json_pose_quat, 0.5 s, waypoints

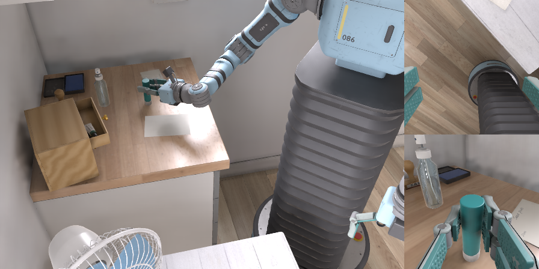R 265 -621 71, -2 -97 -24, -100 2 0, 23. L 552 212 172, 0 0 -100, 0 -100 0, 120. Camera 1094 135 862, -62 -40 -68, -53 85 0
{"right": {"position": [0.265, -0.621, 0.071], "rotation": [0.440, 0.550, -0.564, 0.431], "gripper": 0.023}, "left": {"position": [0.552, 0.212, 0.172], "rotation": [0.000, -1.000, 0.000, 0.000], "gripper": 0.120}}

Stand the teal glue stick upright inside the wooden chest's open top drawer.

{"right": {"position": [0.266, -0.622, 0.084], "rotation": [0.439, 0.551, -0.563, 0.432], "gripper": 0.018}}
